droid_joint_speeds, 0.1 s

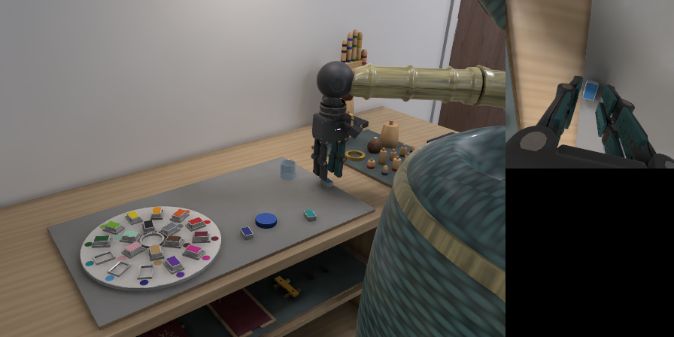R joints 98 56 88 115 96 92 -116, 665 -238 54, 0 0 -100, 8 100 0, 32. Torso joints 472. Camera -166 452 578, 78 -44 -44, -49 -87 0

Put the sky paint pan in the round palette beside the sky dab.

[-0.03, 0.00, -0.03, 0.01, -0.03, -0.04, -0.03, 0.72, -0.001]
